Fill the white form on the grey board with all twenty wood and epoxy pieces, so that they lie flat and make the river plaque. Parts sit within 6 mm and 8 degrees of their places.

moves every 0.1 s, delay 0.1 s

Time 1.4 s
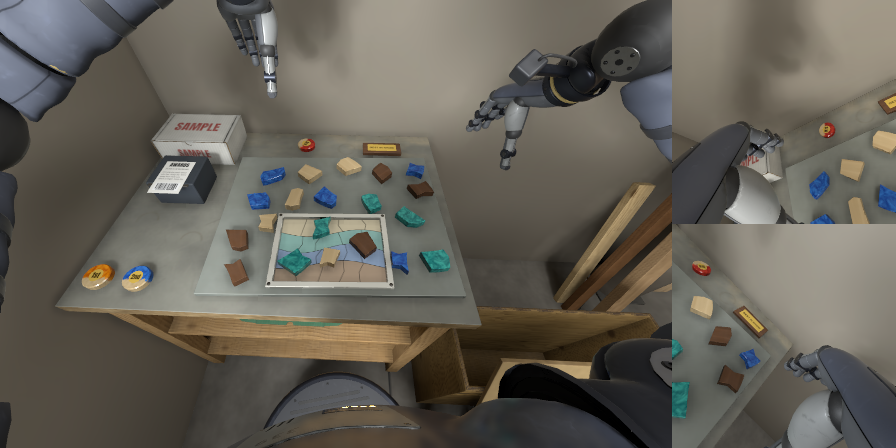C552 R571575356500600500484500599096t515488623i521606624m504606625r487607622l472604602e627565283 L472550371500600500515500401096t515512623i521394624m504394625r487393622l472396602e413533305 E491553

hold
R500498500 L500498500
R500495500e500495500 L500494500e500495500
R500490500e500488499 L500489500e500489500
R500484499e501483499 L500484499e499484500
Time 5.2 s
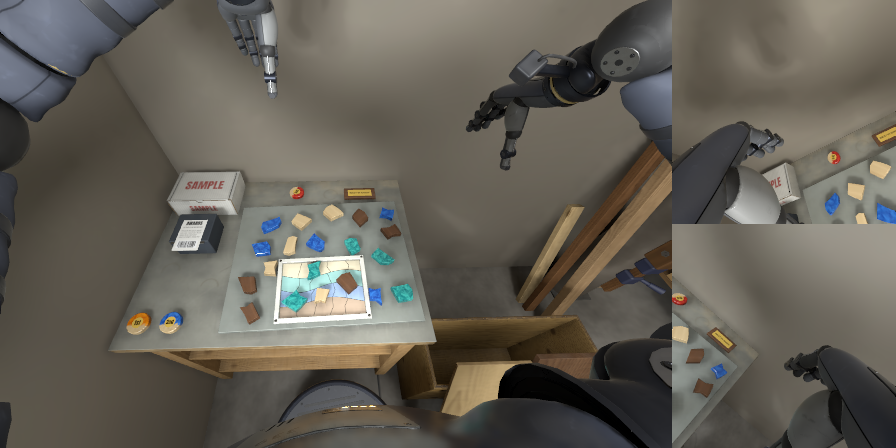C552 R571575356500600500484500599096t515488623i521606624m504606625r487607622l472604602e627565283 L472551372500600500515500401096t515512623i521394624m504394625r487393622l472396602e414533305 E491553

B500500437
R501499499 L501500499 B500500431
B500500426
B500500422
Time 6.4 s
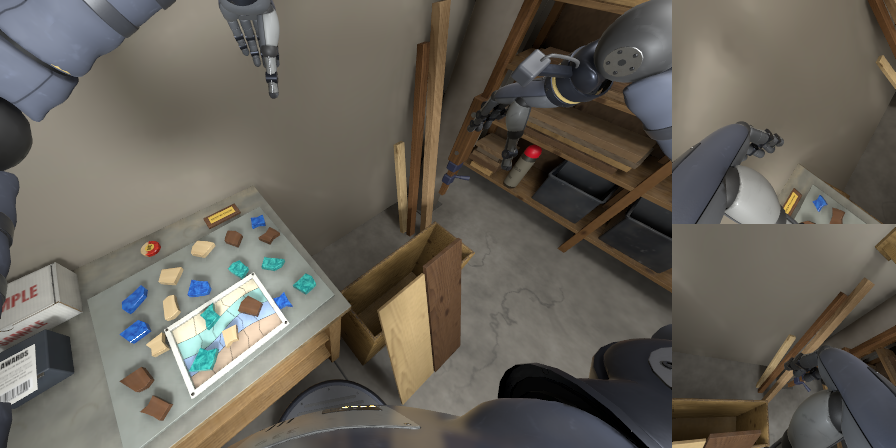C552 R572575356500600500484500599096t515488623i521606624m504606625r487607622l472604602e626564285 L472551372500600500515500401096t515512623i521394624m504394625r487393622l472396602e412533304 E491553

R498500500 L498499500 B500500468
B500500479
R497499500 L497500500 B500500491
hold
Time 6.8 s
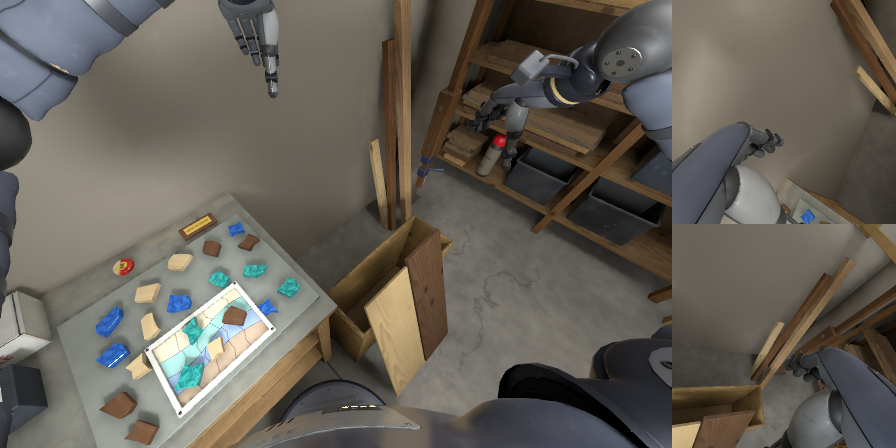C552 R571575356500600500484500599096t515488623i521606624m504606625r487607622l472604602e626565283 L472550372500600500516500401096t515512623i521394624m504394625r487393622l472396602e413533305 E491553

hold
R499500500
L500500499
hold
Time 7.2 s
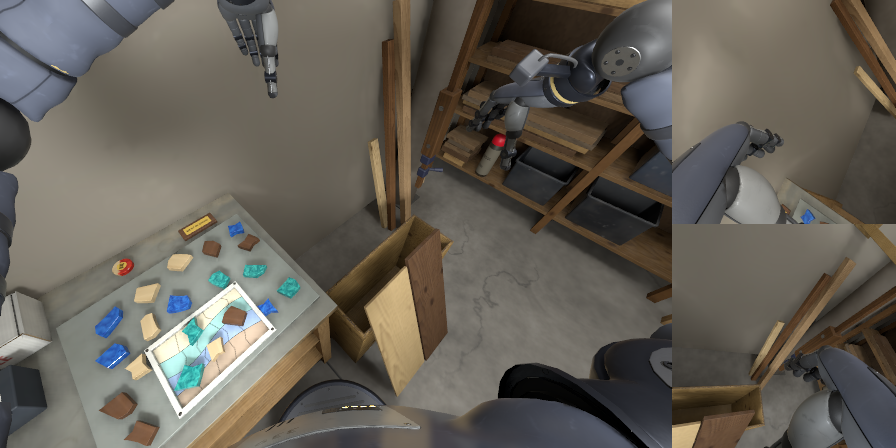C552 R571575356500600500484500599096t515488623i521606624m504606625r487607622l472604602e627565283 L472551372500600500515500401096t515512623i521394624m504394625r487393622l472396602e413533305 E491553

hold
hold
hold
E513499
E540498
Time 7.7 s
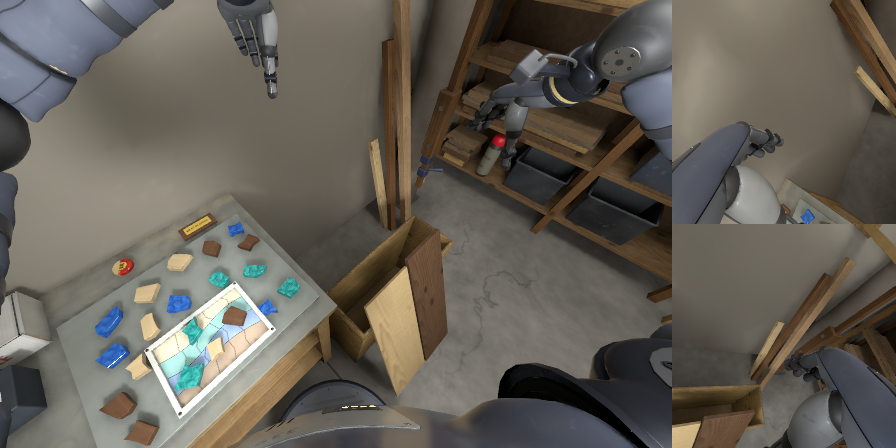C552 R571575356500600500485500599096t515488623i521606624m504606625r487607622l472604602e627565283 L472551371500600500515500401096t515512623i521394624m504394625r487393622l472396602e413533305 E491553

E575496
E606494
E625493
E630493
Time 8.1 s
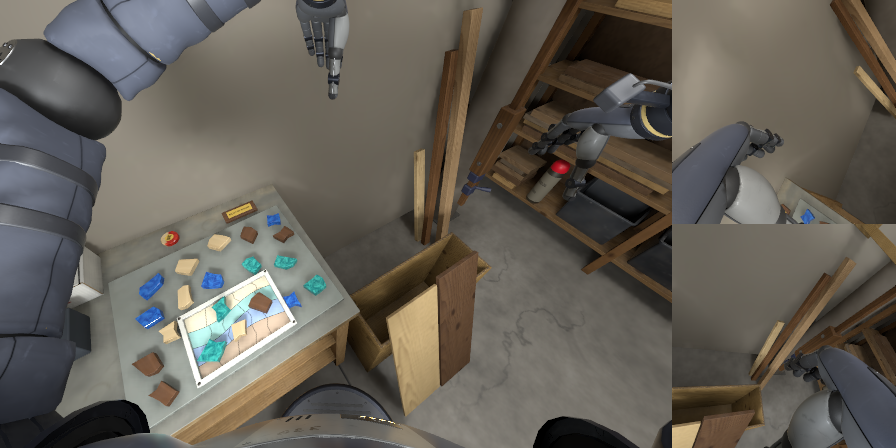C552 R600575333500600500510500599096t515488623i521606624m504606625r487607622l472604602e635565249 L508551374500600500490500401096t515512623i521394624m504394625r487393622l472396602e434533324 E505552

E617494
E590495
E554497
hold
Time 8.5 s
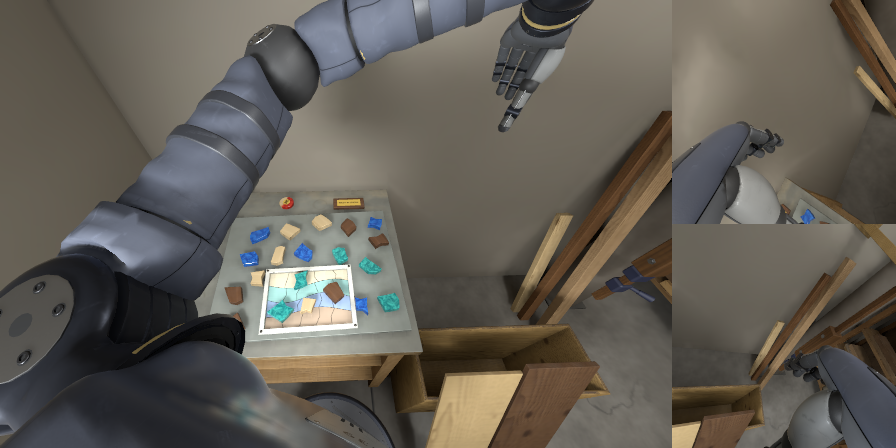C550 R636576270500600500558500582096t515488623i521606624m504606625r487607622l472604602e625565179 L575551351500600500442500418096t515512623i521394624m504394625r487393622l472396602e487534344 E535550

hold
hold
hold
hold
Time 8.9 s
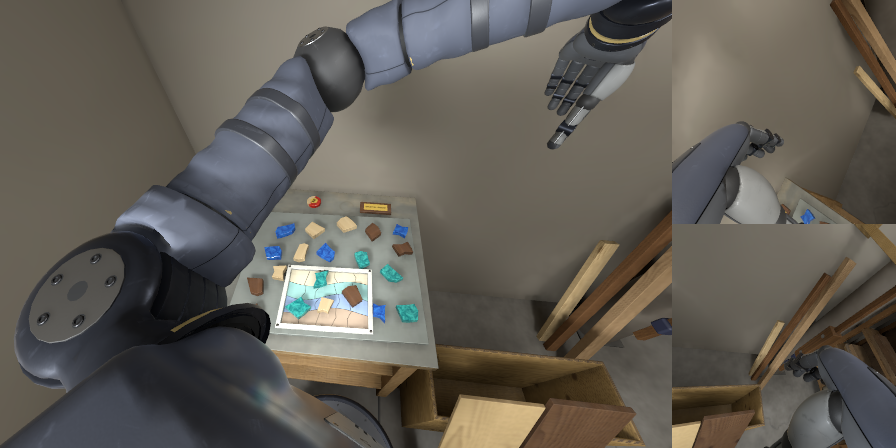C550 R638576258500600500565500576096t515488623i521606624m504606625r487607622l472604602e619566168 L585551343500600500435500424096t515512623i521394624m504394625r487393622l472396602e497534344 E540550

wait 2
Li499500500m500508500r500502501
Li497500500m500530494r500525500l501510505
Li495500500m501552474r501555484l504540505
Lm502550454r502558458l507562483
Li497500500m502528458r502536447l506550456
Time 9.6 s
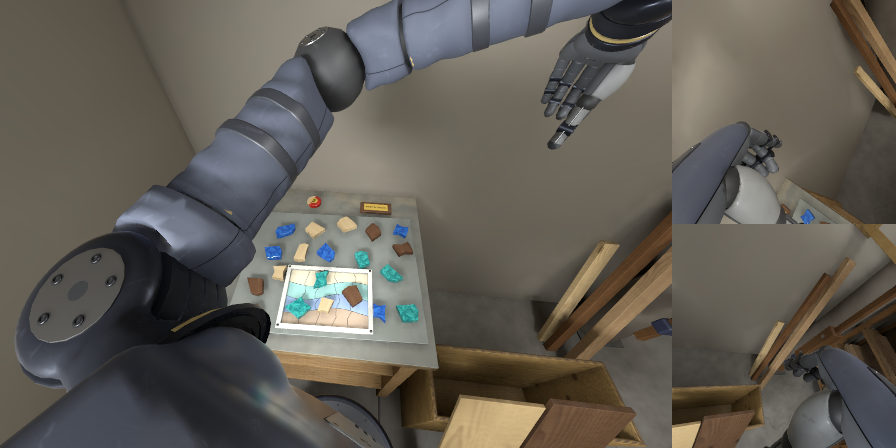C550 R638576258500600500565500576096t515488623i521606624m504606625r487607622l472604602e619566168 L585551343500600500435500424075t515512623i517396624m505448598r488449603l476440605e497534344 E540550

Lm501508477l503522457
Lm500501492l500501478
Lr500499497l500499494
Lr500500499l501500498
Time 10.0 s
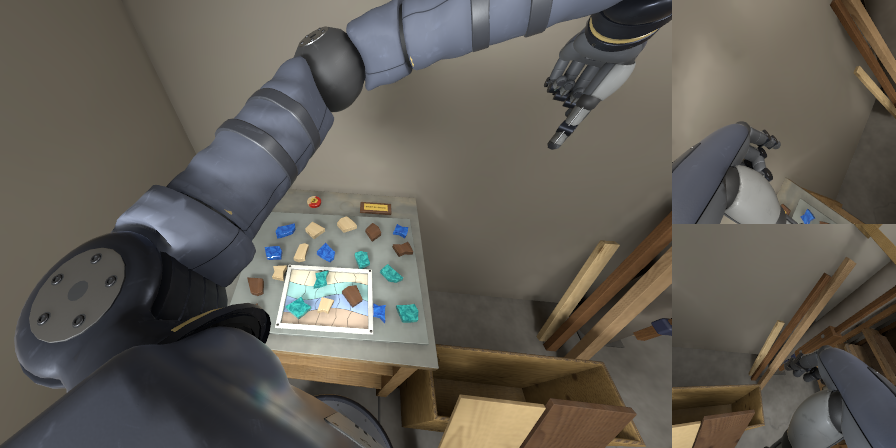C550 R638576258500600500565500576096t515488623i521606624m504606625r487607622l472604602e619566168 L585551343500600500435500424072t515512623i515395624m506456574r490460567l478461563e497534344 E540550

L500501500l501500498
L500503499499501500500
L500506498498502500500l500500498
L501509497497503500500
L501512497496504500500e500515503
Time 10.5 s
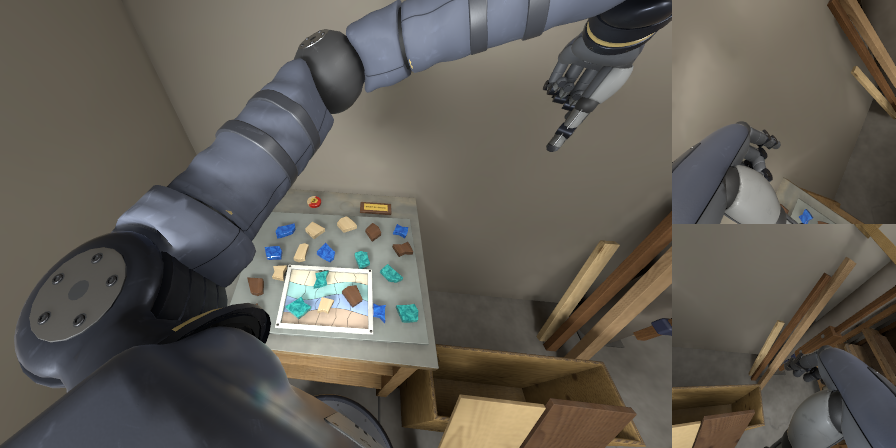C550 R638576258500600500565500576096t515488623i521606624m504606625r487607622l472604602e619566168 L586553343500600498434498425072t515512623i515395624m506456574r490460566l479461561e497536345 E540550

L501515496496505499500e500520504
L501518496495505499500e500521504
L501520495494506499500e499524504
L501522494493507498500e498525504
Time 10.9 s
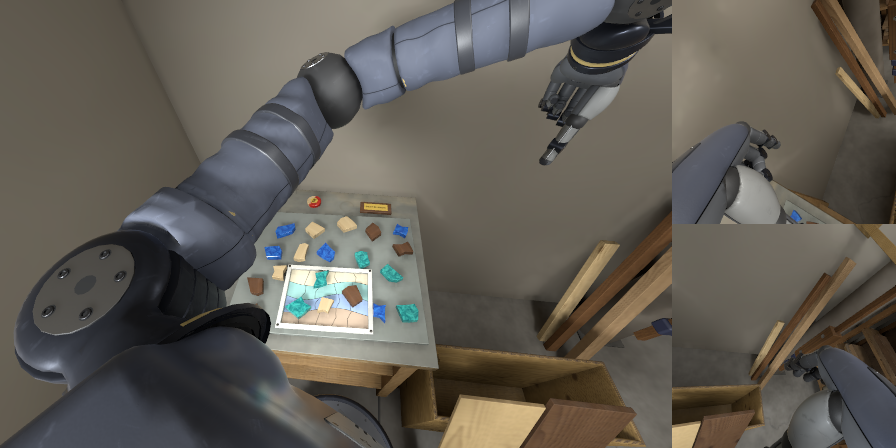C550 R638576258500600500565500576096t515488623i521606624m504606625r487607622l472604602e619565168 L586560340500600491428494431072t515512623i515395624m506456574r490460566l479461560e497545347 E540550

L500523493492507498500e495530504
L499525493492507497500e494532503
L498527494492507497500e493534502
L496527494491507496500e493538500
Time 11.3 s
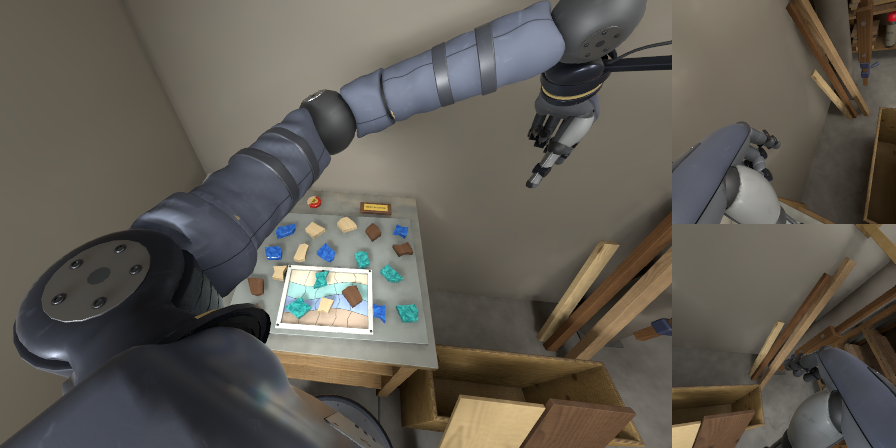C550 R638576258500600500565500576096t515488623i521606624m504606625r487607622l472604602e619566168 L586571337502598480421489440072t515512623i515395624m506456574r490460566l479461560e494559348 E540550

L495528494490507496500e489540499
L493529495490506495500e488541497
L491529496491505494500e485542495
L489530497491505494500e483544492
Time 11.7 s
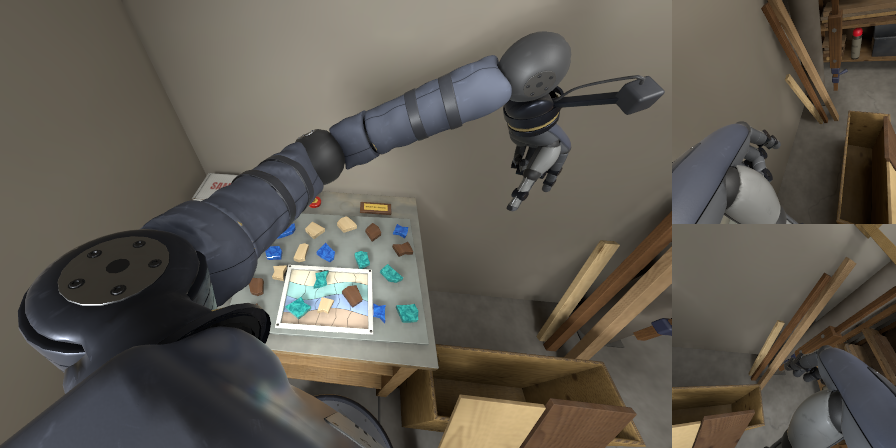C550 R638576258500600500565500576096t515488623i521606624m504606625r487607622l472604602e619565168 L584583334506594465415487449072t515512623i515395624m506456574r490460566l479461560e489576347 E540550

L487531499491504493500e481543490
L485532500491503493500e478543487
L482532502492501493500e475542484
L479532503493500493500e473541482
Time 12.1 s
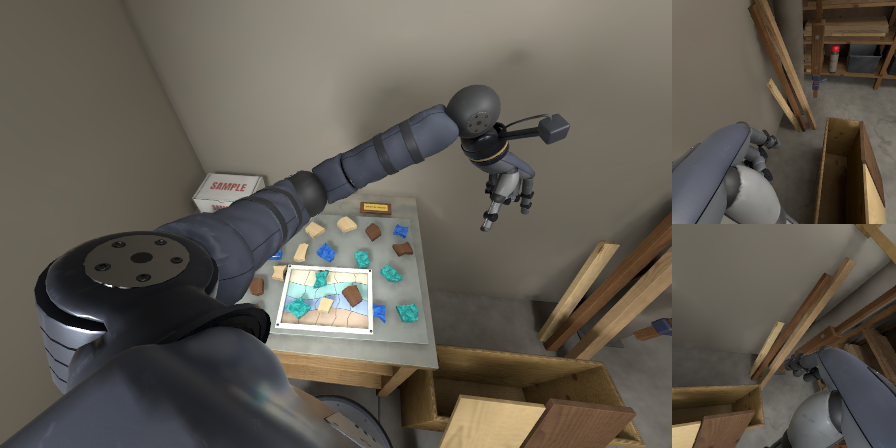C550 R638576258500600500565500576096t515488623i521606624m504606625r487607622l472604602e619565168 L578596333513587453411490456072t515512623i515395624m506456574r490460566l479461560e479595341 E540550

L476533505494499493500e470540479
L473534506495498493500e467537476
L470534507496496494500e465534474
L467534507497495495500e463531472
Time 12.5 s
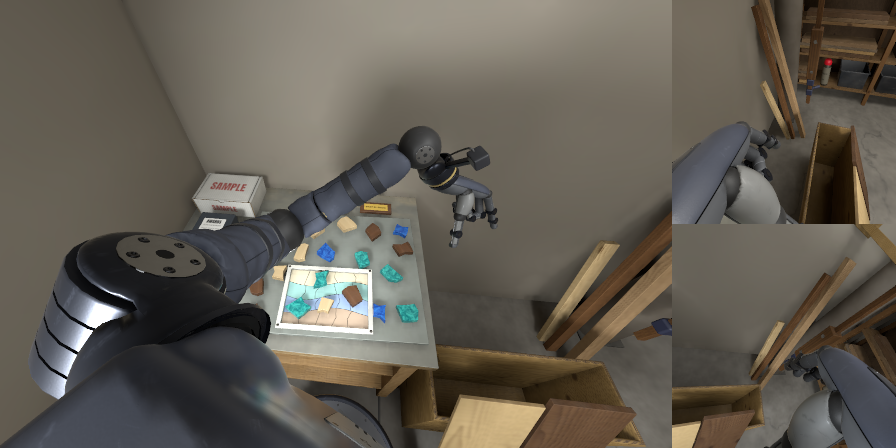C550 R638576258500600500565500576096t515488623i521606624m504606625r487607622l472604602e619566168 L568610335524581446411495454072t515512623i515395624m506456574r490460566l479461560e465612331 E540550

L463534507498495495500e462527470
L460534507500495496500e460522468
L457533507501494498500e459518467
L455532507502493499500e459513467
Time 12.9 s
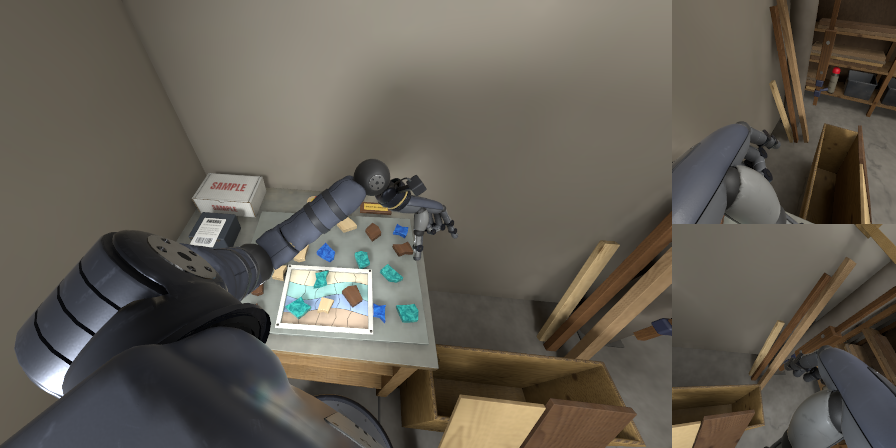C550 R638576258500600500565500576096t515488623i521606624m504606625r487607622l472604602e619566168 L552625339533578447415500447072t515512623i515395624m506456574r490460566l479461560e447622318 E540550

L453531506504493500500e459509467
L451529504505494502500e459505467
L449526503505495503500e460500467
L449523502506495504500e461496468
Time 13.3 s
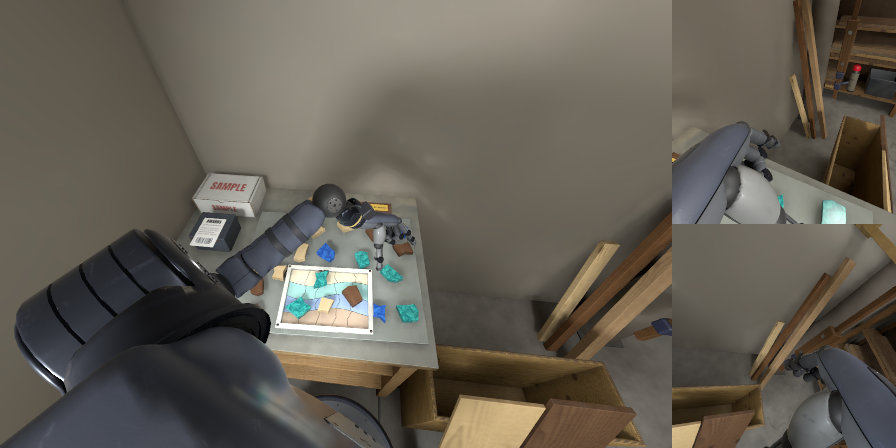C550 R638576257500600500565500576096t515488623i521606624m504606625r487607622l472604602e619565168 L531638342538581456421503439072t515512623i515395624m506456574r490460566l479461560e429624303 E540550

L449520501507495505500e462493469
L449517500508496506500e464489471
L451513499508497506500e465486473
L453511498508498507500e468484475
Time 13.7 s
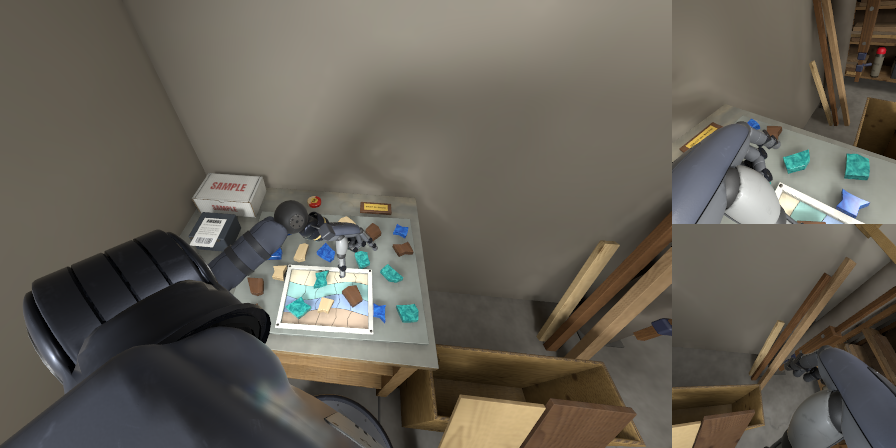C550 R638576258500600500565500576096t515488623i521606624m504606625r487607622l472604602e619566168 L511646343535587466425505434072t515512623i515395624m506456574r490460566l479461560e417621293 E540550

L455508497508499508500
L457505497508500508500
L460503497508501508500
L463501497507501508500e476478484
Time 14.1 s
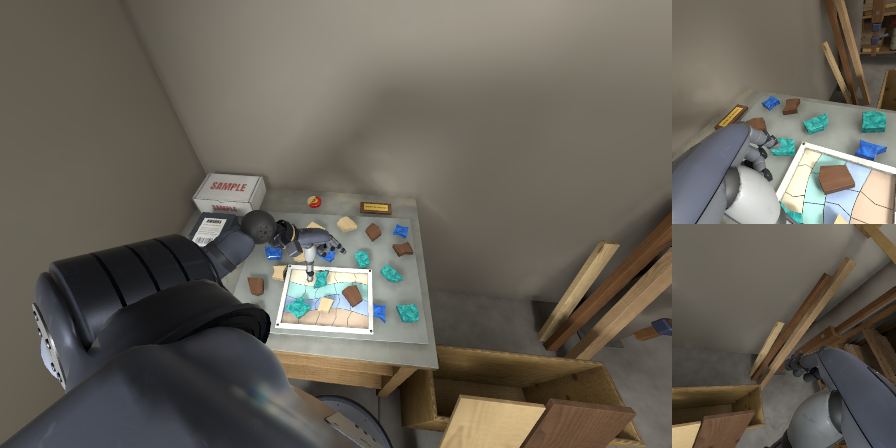C550 R638576258500600500565500576096t515488623i521606624m504606625r487607622l472604602e619566168 L489650342525595479425505434072t515512623i515395624m506456574r490460566l479461560e401612280 E540550

L466499497507502508500e478477486
L469498497507502507500e481478488
L473497497506502507500e483480489
L476496496505503507500e486481491
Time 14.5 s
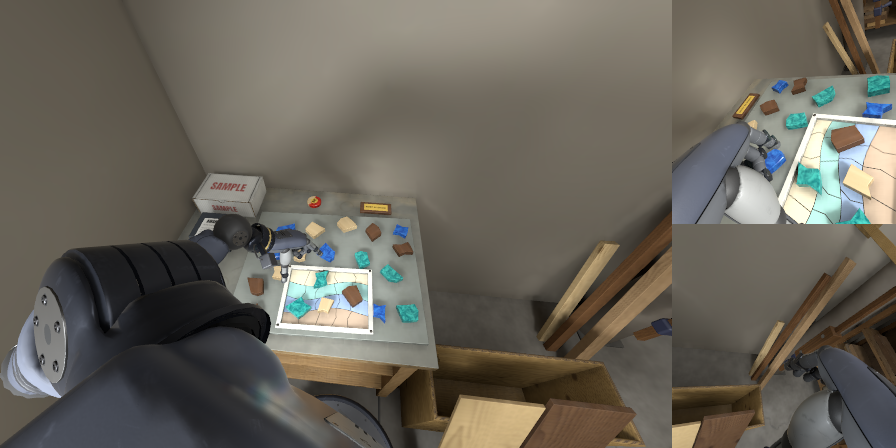C550 R638576258500600500565500576096t515488623i521606624m504606625r487607622l472604602e619566168 L476649342515598488424504436072t515512623i515395624m506456574r490460566l479461560e394604276 E540550

L480495497505503506500e488482492
L483496498504503505500e490484494
L485496498504503505500e491486495
L488497498503502504500e493488496
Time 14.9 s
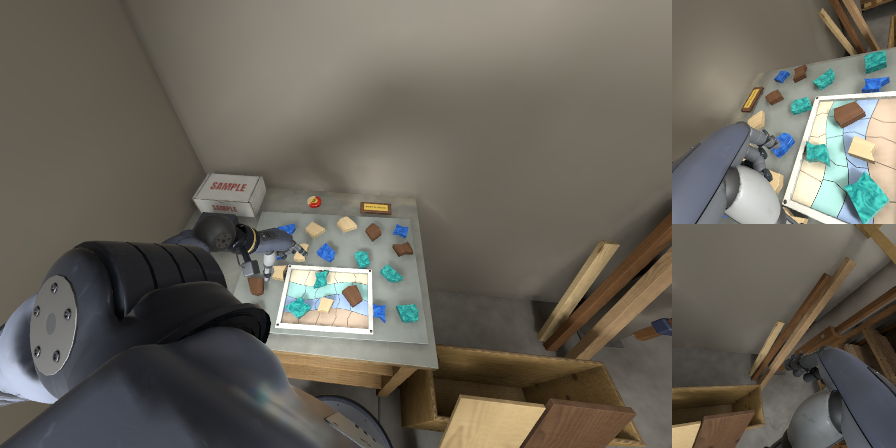C550 R638576258500600500565500576096t515488623i521606624m504606625r487607622l472604602e619566168 L465647341505600496420502440072t515512623i515395624m506456574r490460566l479461560e388595272 E540550

L491497498502501503500e494490497
L493497499502501502500
L495499499501501502500
hold
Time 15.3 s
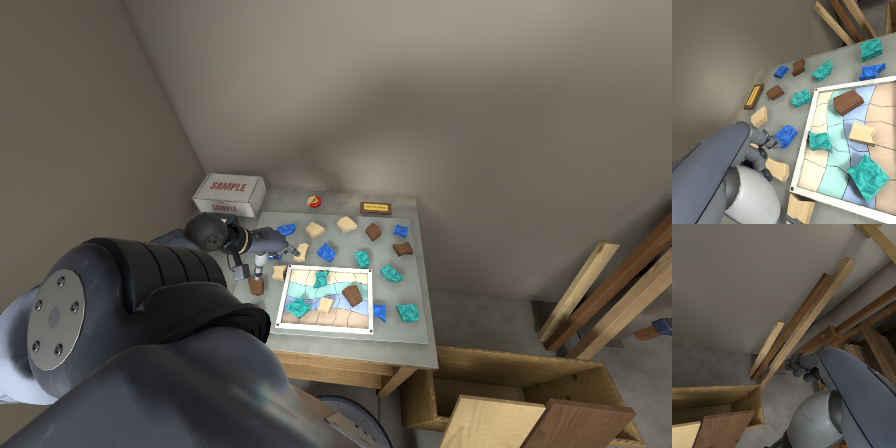C550 R638576258500600500565500576096t515488623i521606624m504606625r487607622l472604602e619566168 L461646340501600500419500441072t515512623i515395624m506456574r490460566l479461560e386592270 E540550

L499500500
hold
hold
L506503500500506500500t500498500i500505501e502505504
L514506499500513500500t500490501i500509501e505510512
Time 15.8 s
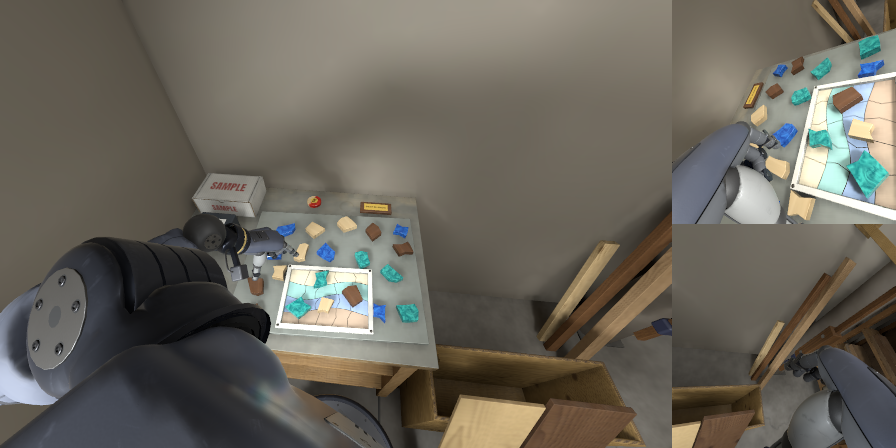C550 R638576258500600500565500576096t515488623i521606624m504606625r487607622l472604602e619566168 L462647340500600500417500444070t515512623i515396624m506456574r490460566l479461560e386592271 E540550

L525511498500521500500t500491501i500509501e504507528
L534516497500529500500t500492501
L539518496500535499500t500490501i500510501r500500499l500499499
L541519496500537499500t500498500i500501500e515500564
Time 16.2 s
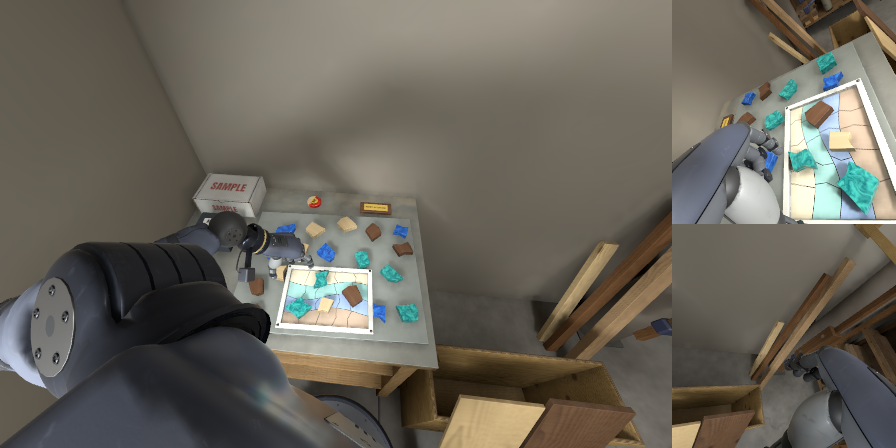C550 R638576258500600500565500576096t515488623i521606624m504606625r487607622l472604602e619566168 L475653339500600500402500482053t515500625i515407626m506456574r490460566l479461560e389593290 E540550

L541519496500536500500e524507560
L541518496500536500500e533516551
L540518495500536499500r500500501e542526539
L541519495500536499500
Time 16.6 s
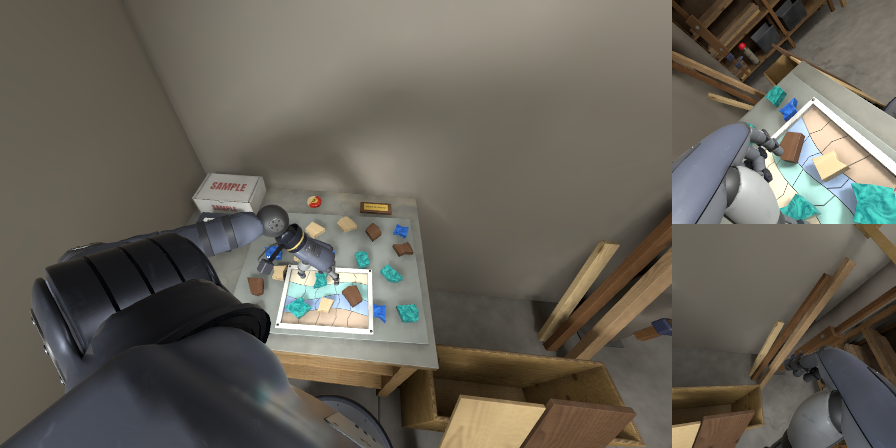C550 R638576258500600500565500576096t515488623i521606624m504606625r487607622l472604602e619566168 L492661337499600500407499535054t515500624i515406625m506456574r490460566l478461559e403600312 E540550

L540519495500535499500
L538518496500533499500
L530513497499526499500
L521507498500518500500
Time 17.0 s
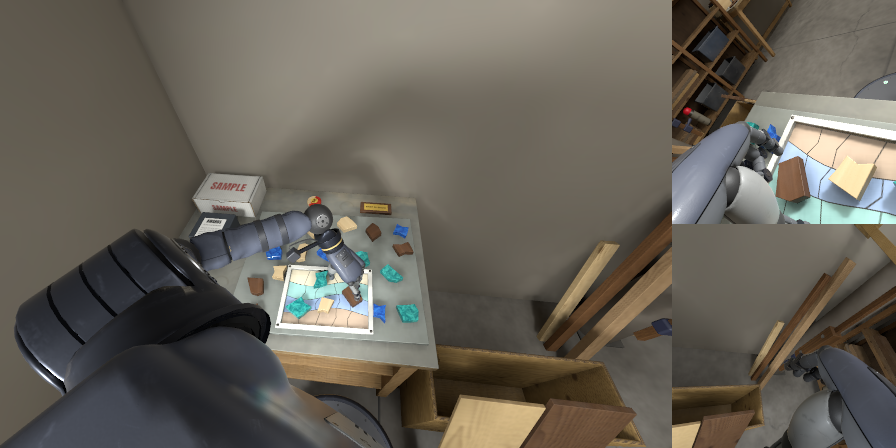C550 R638576257500600500565500576096t515488623i521606624m504606625r487607622l472604602e619566168 L508669335500600500433501574054t515500624i515406625m506456574r490460566l478461559e425611321 E540550

L510502499500509500500
L503500499500503500500
hold
hold
